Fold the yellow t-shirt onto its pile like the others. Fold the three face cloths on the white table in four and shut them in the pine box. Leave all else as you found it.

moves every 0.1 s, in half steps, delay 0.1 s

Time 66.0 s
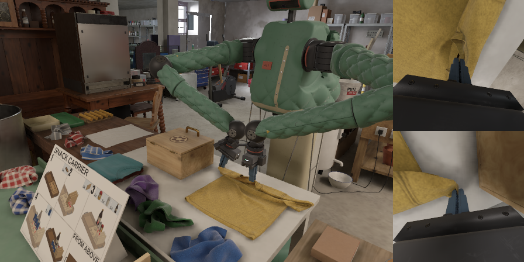C520 R535653536477595521430469564003e459540591 L561642486503600504568495574002e652531420

L516486518504500496500
L531476533506500494500
L533474537508500494500
L533474539508500492500
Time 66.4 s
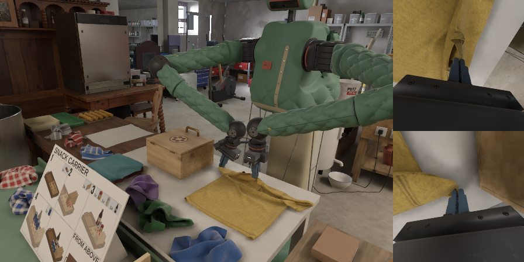C520 R535653536477595521430469564003e459540591 L565639491506600507567490573002e654530420

L533474537508500490500e502492498
L535474537510500490500e502492500
L533482537510500492500e504498500
L533492537510500492500
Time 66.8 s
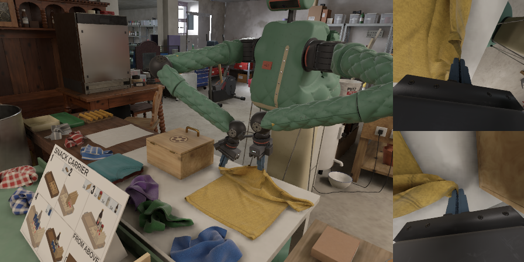C520 R535653536477595521430469564003e459540591 L573634498513598514566481572002e656529420

L535506537510500490500
L533518537510500490500
L533522539512500490500
L533522539512500490500
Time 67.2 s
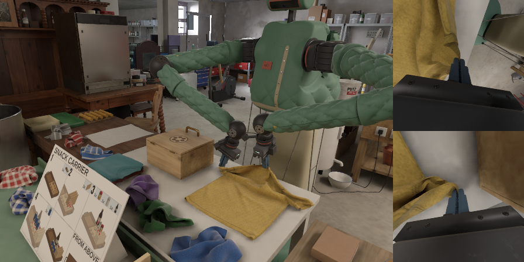C520 R535653536477595521430469564003e459540591 L580636506519596521565471571002e657531421

L533524537510500490500e488522502
L529528533508500492500e484520502
L527532529508500494500
L523536526506500496500
